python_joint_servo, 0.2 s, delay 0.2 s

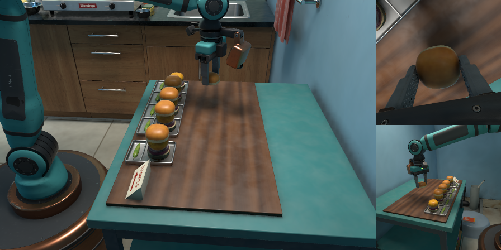R joints -9 3 101 0 75 34, 682 98 113, 1 0 -100, 43 90 0, 56. Base. Camera 712 -794 518, -10 83 -55, 99 11 -1
arm.servo_j([-0.159, 0.060, 1.759, -0.004, 1.310, 0.601])
arm.gripper.move(0.056)
base.move(0.000, 0.000, 0.000)

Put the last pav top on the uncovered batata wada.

arm.servo_j([-0.347, -0.058, 1.879, -0.002, 1.317, 0.423])
arm.gripper.move(0.054)
